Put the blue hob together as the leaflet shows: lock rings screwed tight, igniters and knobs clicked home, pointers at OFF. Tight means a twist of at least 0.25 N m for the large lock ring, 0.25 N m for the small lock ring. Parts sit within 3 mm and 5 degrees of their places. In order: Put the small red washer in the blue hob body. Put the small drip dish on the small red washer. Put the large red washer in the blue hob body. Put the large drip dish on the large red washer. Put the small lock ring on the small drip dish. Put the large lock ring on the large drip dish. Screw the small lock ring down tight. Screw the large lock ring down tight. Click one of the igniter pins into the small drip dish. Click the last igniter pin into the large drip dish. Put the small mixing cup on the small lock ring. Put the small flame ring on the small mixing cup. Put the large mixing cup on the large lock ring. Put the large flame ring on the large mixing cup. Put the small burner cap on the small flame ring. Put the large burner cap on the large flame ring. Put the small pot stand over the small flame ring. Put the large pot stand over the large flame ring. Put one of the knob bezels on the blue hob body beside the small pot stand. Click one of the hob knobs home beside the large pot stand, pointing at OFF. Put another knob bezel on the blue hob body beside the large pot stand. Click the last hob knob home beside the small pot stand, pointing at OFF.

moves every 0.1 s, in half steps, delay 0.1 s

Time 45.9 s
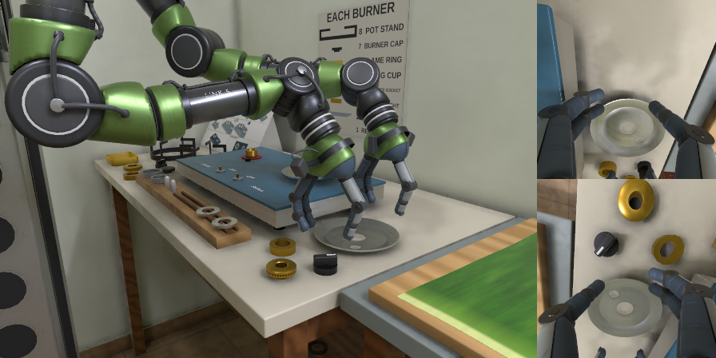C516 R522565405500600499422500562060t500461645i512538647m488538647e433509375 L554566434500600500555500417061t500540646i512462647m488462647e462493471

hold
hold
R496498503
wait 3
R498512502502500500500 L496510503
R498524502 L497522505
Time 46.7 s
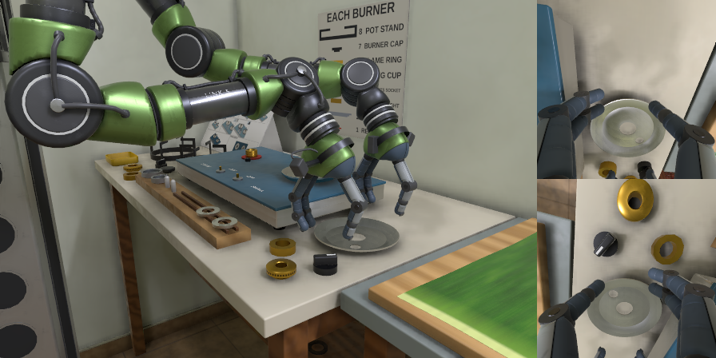C516 R522565406500600499422500562060t500461645i512538647m488538647e433509375 L553566434500600500555500417061t500540646i512462647m488462647e462493471

R498536502 L497534505502500500500
R498542502 L498538502
R498538502 L498536502
R498532502 L498528500
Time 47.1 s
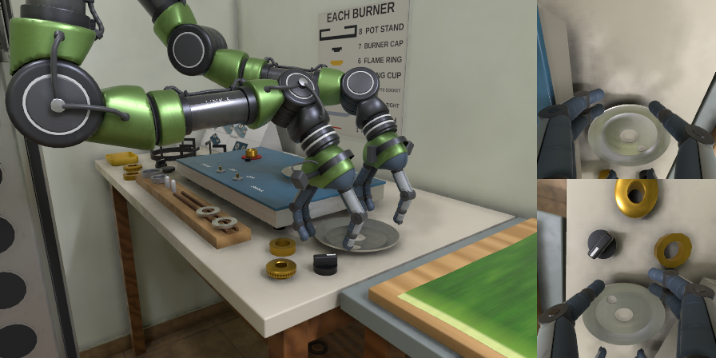C516 R522571406500600500422500562060t500461645i512538647m488538647e433509375 L553571434500600500555500417061t500540646i512462647m488462647e463492471

R501520504 L496518499
R501510506 L491510498
R503502508 L491502496
R503500508 L489500494
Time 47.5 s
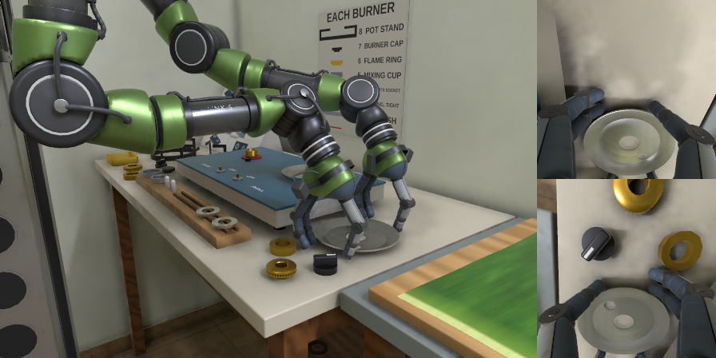C516 R523574407500600500422500562060t500461645i512538647m488538647e434510375 L553574434500600501555501417061t500540646i512462647m488462647e464491470

R506500509 L491498494
R505500507 L491500494
hold
R503500506
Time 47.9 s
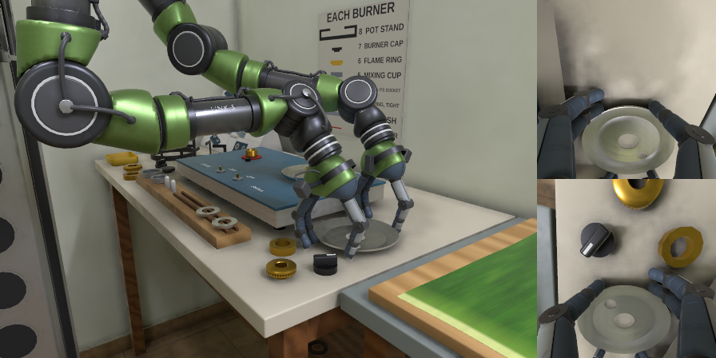C516 R524574407500600500422500562060t500461645i512538647m488538647e435510376 L552574433500600501555500417061t500540646i512462647m488461647e463492470

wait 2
R505500507 L491500496m500502500
R506498509 L489496494
R506486509 L489486494
R506468509 L489468494m500503500
